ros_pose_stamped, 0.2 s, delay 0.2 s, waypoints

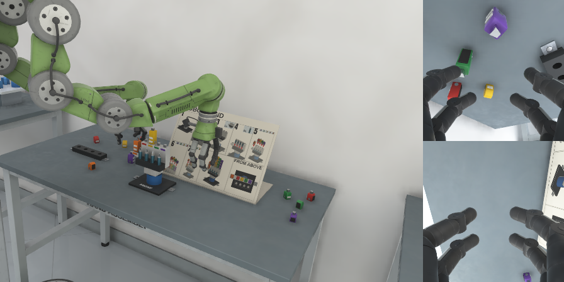R 515 -286 928, 0 0 -100, 92 39 0, 38, tips 19 -27 146, 18 27 147, -18 27 146, -18 -27 147. L 489 197 854, 11 39 -91, -97 24 -1, 73, tips 18 43 146, 18 -46 146, -18 -29 146, -18 30 146. Base. Camera -215 -1173 1442, 61 71 -35, 78 -62 9
right_pose: {position: {x: 0.5149, y: -0.2857, z: 0.9283}, orientation: {x: 0.551, y: 0.834, z: 0.002, w: 0.001}}
right_gripper: {position: 0.0379}
right_thumb: {thumb_x: 0.0188, thumb_y: -0.0268, thumb_z: 0.1465}
right_index: {index_x: 0.0184, index_y: 0.0271, index_z: 0.1466}
right_middle: {middle_x: -0.0184, middle_y: 0.0271, middle_z: 0.1461}
right_ring: {ring_x: -0.0184, ring_y: -0.0268, ring_z: 0.1466}
left_pose: {position: {x: 0.4895, y: 0.1967, z: 0.8538}, orientation: {x: -0.605, y: 0.769, z: 0.124, w: 0.166}}
left_gripper: {position: 0.0735}
left_thumb: {thumb_x: 0.0184, thumb_y: 0.0433, thumb_z: 0.1464}
left_index: {index_x: 0.0184, index_y: -0.0462, index_z: 0.1462}
left_middle: {middle_x: -0.0184, middle_y: -0.0294, middle_z: 0.1463}
left_ring: {ring_x: -0.0184, ring_y: 0.0295, ring_z: 0.1463}
base: {forward: 0.0000, left: 0.0000, turn_left: 0.000}

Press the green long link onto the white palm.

right_pose: {position: {x: 0.5140, y: -0.2853, z: 0.9285}, orientation: {x: 0.551, y: 0.834, z: 0.002, w: 0.001}}
right_gripper: {position: 0.0386}
right_index: {index_x: 0.0184, index_y: 0.0270, index_z: 0.1466}
right_middle: {middle_x: -0.0184, middle_y: 0.0272, middle_z: 0.1461}
right_ring: {ring_x: -0.0184, ring_y: -0.0269, ring_z: 0.1466}
left_pose: {position: {x: 0.5243, y: 0.2042, z: 0.8478}, orientation: {x: -0.859, y: 0.504, z: 0.080, w: 0.051}}
left_gripper: {position: 0.0462}
left_thumb: {thumb_x: 0.0184, thumb_y: 0.0314, thumb_z: 0.1464}
left_index: {index_x: 0.0184, index_y: -0.0308, index_z: 0.1463}
left_middle: {middle_x: -0.0184, middle_y: -0.0292, middle_z: 0.1463}
left_ring: {ring_x: -0.0184, ring_y: 0.0303, ring_z: 0.1464}
base: {forward: 0.0005, left: 0.0003, turn_left: 0.000}
